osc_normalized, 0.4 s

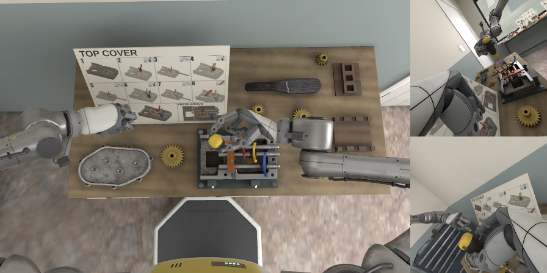R 404 -33 271, -50 84 -23, 87 48 -12, 23, tips 15 29 134, 25 68 135, 7 69 134, -11 47 60. L 459 209 195, 7 -33 -94, -30 89 -34, 0, tips 22 -48 87, 19 -51 134, 6 -47 80, -11 -43 72. Base. Camera 273 -6 1051, 18 1 -98, -1 -100 -1

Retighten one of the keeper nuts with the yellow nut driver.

[-0.003, -0.014, 0.002, 0.000, 0.000, 0.000, 0.85, 0.000, 0.000, 0.000, 0.000, 0.000, 0.000, 0.000, 0.000, 0.000, 0.000, 0.000, 0.000, 0.000, 0.000, 0.000, 0.000, 0.000, 0.000, 1.00, 0.000, 0.000, 0.000, 0.000, 0.000, 0.000, 0.000, 0.000, 0.000, 0.000, 0.000, 0.000, 0.000, 0.000, 0.000]
